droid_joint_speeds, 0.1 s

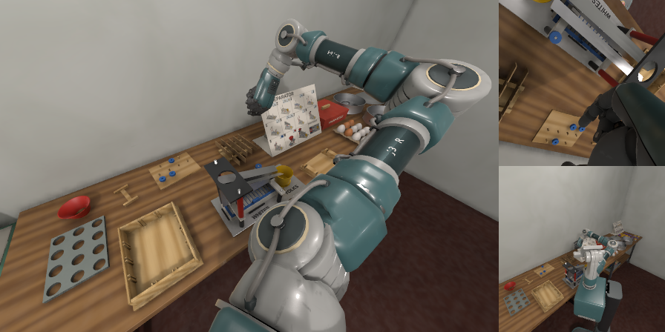R joints 57 122 -53 92 -52 77 10, 325 -601 361, 82 -21 -53, -34 58 -74, 28, tips 15 17 125, 15 77 125, 6 43 74, -10 40 66, -21 39 59. Torso joints 742. Base. Head -65 45. Camera 84 -80 625, 30 -64 -71, -91 -42 0

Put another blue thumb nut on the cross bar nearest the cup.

[0.13, -0.06, -0.03, 0.02, -0.17, 0.03, -0.60, 0.71, 0.000, 0.000, 0.000, 0.000, 0.000, 0.000, 0.000, 0.000, 0.000, 0.000, 0.000, 0.000, 0.000, 0.000, 0.000, -0.005, 0.000, 0.000, 0.00, 0.00, 0.00]
